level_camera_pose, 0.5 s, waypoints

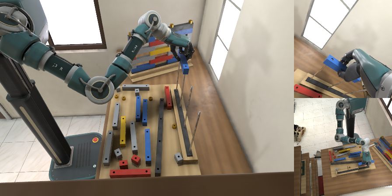R 151 456 725, 24 97 -3, 97 -24 2, 18, tips 15 29 124, 24 62 125, 6 62 125, -10 43 56, -22 42 51. Base. Camera 743, -1 70 72, 100 2 0
R538614431524597497597476502018t500500500i500500500m500500500r500500500l500500500 B500500500

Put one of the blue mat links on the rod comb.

R538655431524597496597476502003t502517495i499493498m500492497
